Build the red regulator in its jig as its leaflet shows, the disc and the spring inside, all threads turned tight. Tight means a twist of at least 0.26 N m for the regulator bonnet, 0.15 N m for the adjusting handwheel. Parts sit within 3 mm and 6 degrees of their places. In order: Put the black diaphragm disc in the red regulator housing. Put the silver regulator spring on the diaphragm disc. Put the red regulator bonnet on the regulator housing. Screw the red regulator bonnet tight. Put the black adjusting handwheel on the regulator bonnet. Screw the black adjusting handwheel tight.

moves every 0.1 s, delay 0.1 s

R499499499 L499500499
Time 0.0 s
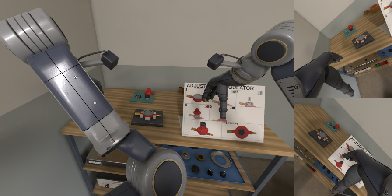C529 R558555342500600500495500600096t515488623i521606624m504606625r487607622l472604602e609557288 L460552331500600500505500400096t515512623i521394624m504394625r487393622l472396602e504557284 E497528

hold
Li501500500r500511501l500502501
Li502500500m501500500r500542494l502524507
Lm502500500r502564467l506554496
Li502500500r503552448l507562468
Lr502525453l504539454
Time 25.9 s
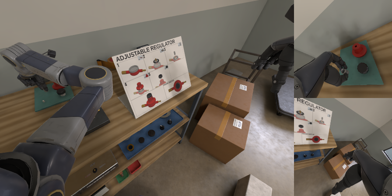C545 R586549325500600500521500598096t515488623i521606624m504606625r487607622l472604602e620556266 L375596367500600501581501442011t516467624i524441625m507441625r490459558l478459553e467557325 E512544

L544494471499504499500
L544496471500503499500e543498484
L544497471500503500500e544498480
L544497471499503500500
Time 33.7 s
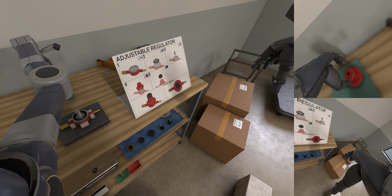C545 R586549325500600500521500598096t515488623i521606624m504606625r487607622l472604602e620556266 L363599402500600500558500419053t515488624i524419625m507419625r490460566l479461559e429556323 E512544

L503516499
L502518499
L501516498
L500512498
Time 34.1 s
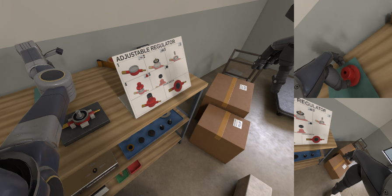C545 R586549325500600500521500598096t515488623i521606624m504606625r487607622l472604602e620556266 L363606402500600500558500419053t515488624i524419625m507419625r490460566l479461559e431560324 E512544

L501508498
hold
hold
L500499499
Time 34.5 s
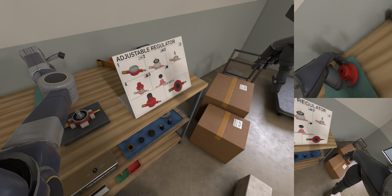C545 R586549325500600500521500598096t515488623i521606624m504606625r487607622l472604602e620556266 L364609402500600500558500419053t515488624i524419625m507419625r490460566l479461559e431562324 E512544

hold
Lt500495500i500505500m500505500
hold
Lt500495500i500505500m500505500
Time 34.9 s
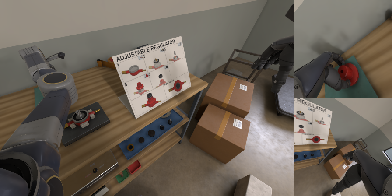C545 R586549325500600500521500598096t515488623i521606624m504606625r487607622l472604602e620556266 L363609402500600500558500419047t515485624i524423625m507423625r490460566l479461559e431562324 E512544

Lt500496500i500505500m500505500
Lt500496500i500505500m500505500
Lt500496500i500504500m500505500
Lt500501500i500504500m500505500
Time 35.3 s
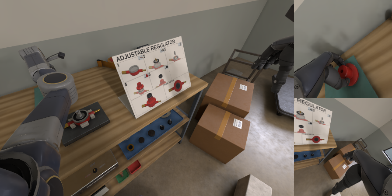C545 R586549325500600500521500598096t515488623i521606624m504606625r487607622l472604602e620556266 L363609402500600500558500419038t515481624i524428625m507428625r490460566l479461559e431562324 E512544

Li500504500m499500500
Li500504500m500499500
Li500502500m500499500
Lt501489498i499504499m500506498r500500499l500500499
Lt501481496i499507498m500510497r500500497l500500497
L501497498t501484497i499506498m500508498l501500497
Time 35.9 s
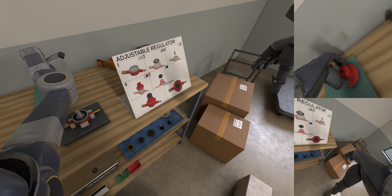C545 R586549325500600500521500598096t515488623i521606624m504606625r487607622l472604602e620556266 L363609402500600500558500419035t515481624i524431625m506430625r490460565l479461558e431562324 E512544

L501491498t501483497i499508498m500508498r500500497
L502482498t502480496i499509498m499510497r500500497l501499497
L504473495500499500500t502479495i499510497
L509468489500497500500t502478495i499511497m499511496r500500497e518485504
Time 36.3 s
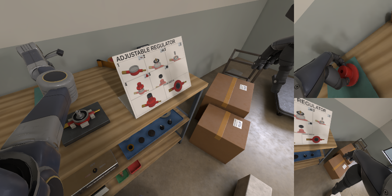C545 R586549325500600500521500598096t515488623i521606624m504606625r487607622l472604602e620556266 L364603401500600500559500419034t515480624i524431625m506430625r490460561l479460555e432559324 E512544

L517466480500494500500t502475494i498513497m500513496r500500497l500500498e537485506
L525469473500493500500t502472492i498514496m500514495l500500498e547489506
L530475467499493501500t503470491r500499497e551492503
L533481463499493500500m500514494l500499499e554495498
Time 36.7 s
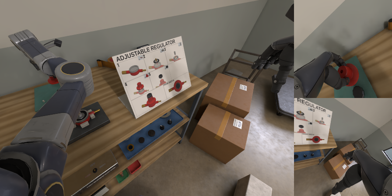C545 R586549325500600500521500598096t515488623i521606624m504606625r487607622l472604602e620555266 L374590390500600501566501425033t515480624i524432625m506430625r490460558l479460553e452553326 E512544

L534486462499493500500l500499499e551498495
L532490463499493500500e546500492
L529495466499493500500r499499499l500499499e541502490
L525497471499494500500
